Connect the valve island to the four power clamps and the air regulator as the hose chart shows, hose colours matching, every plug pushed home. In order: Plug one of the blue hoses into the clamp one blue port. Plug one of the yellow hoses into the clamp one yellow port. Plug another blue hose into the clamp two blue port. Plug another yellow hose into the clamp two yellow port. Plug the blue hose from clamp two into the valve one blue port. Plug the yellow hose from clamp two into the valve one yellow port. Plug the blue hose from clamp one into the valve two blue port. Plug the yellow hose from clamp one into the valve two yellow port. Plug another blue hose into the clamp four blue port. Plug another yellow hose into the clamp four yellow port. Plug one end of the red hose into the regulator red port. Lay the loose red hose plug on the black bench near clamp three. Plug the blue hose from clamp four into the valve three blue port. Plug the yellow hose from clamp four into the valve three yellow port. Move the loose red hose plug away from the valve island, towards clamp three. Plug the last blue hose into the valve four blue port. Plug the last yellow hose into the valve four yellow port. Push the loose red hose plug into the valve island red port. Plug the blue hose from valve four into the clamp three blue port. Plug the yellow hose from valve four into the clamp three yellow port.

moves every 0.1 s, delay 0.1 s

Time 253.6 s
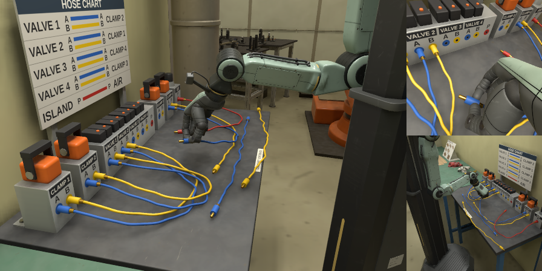C523 R486602466477591465471528591000t522543628i524569630m508554576r487551567e596547461

R463507518493523502500
R464508516494521503500
R468508515495518503500
R475506512496515503500
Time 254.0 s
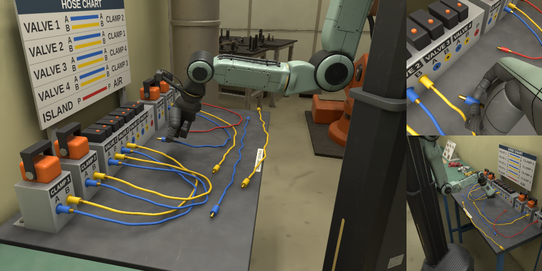C523 R467605475461586465503539592000t521543628i524569631m508554576r487551567e579545462

R483505509498511502500
R490503506499506501500
hold
R500500500500501500500
